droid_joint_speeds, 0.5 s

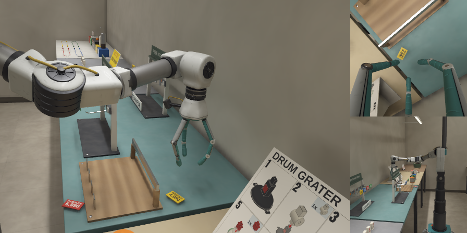R joints 63 36 -55 70 63 -98 2, 686 -346 136, 0 0 -100, 92 39 0, 61, tips 0 -37 199, 32 18 199, -32 19 199. Torso joints 489. Base. Camera 321 -1056 589, 37 85 -37, 93 -36 9

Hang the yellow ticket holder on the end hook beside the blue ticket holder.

[-0.14, 0.04, 0.00, 0.05, -0.04, 0.11, 0.01, 0.65, 0.000, 0.000, 0.000, 0.000, 0.000, 0.000, 0.000, 0.000, 0.000, 0.000, 0.000, 0.000, 0.000]
